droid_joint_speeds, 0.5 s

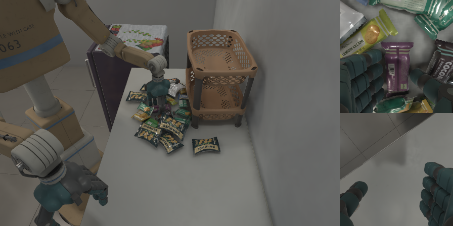R joints 53 14 57 16 -109 -82, 662 -241 243, 0 0 -100, 0 100 0, 106, tips 0 -70 181, 43 62 184, 14 62 184, -14 62 184, -43 62 184. L joints 5 29 90 -150 94 -34, 415 418 35, 0 -1 -100, 81 -59 1, 52, tips 0 40 180, 43 -37 183, 14 -37 183, -14 -37 183, -43 -37 183. Torso joints 733. Camera 1059 -298 892, -45 57 -69, 79 61 -1

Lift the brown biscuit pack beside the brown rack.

[0.00, 0.00, 0.00, 0.00, 0.00, 0.00, 0.57, 0.000, 0.027, 0.000, 0.000, -0.035, 0.000, 0.000, -0.035, 0.000, 0.000, -0.035, 0.000, 0.000, -0.035, 0.000, 0.00, 0.00, -0.02, 0.00, -0.02, -0.01, 0.82, 0.000, -0.014, 0.001, 0.000, 0.015, 0.000, 0.000, 0.018, -0.001, 0.000, 0.018, -0.001, 0.000, 0.018, -0.001, 0.000]
